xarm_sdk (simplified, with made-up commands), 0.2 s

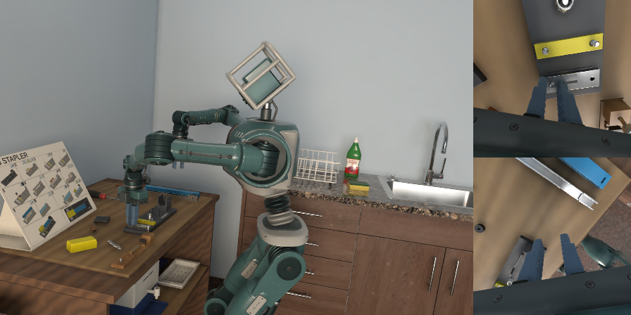R 356 -299 182, 0 0 -100, -86 -50 0, 25. L 475 45 46, 0 0 -100, -80 60 0, 16. Base. Camera 185 1453 577, -4 -98 -19, -100 3 9
right.set_servo_cartesian([355.9, -299.2, 182.1, -179.8, 0.1, -59.7])
right.set_gripper_position(192)
left.set_servo_cartesian([475.3, 45.5, 46.0, 180.0, -0.1, -126.8])
left.set_gripper_position(122)
base.move(0.0, 0.0, 0.0)

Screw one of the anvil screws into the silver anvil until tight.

right.set_servo_cartesian([355.9, -299.1, 182.3, -179.8, 0.1, -59.7])
left.set_servo_cartesian([475.1, 45.4, 45.9, 179.5, 0.1, -99.3])
base.move(0.0, 0.2, 0.0)
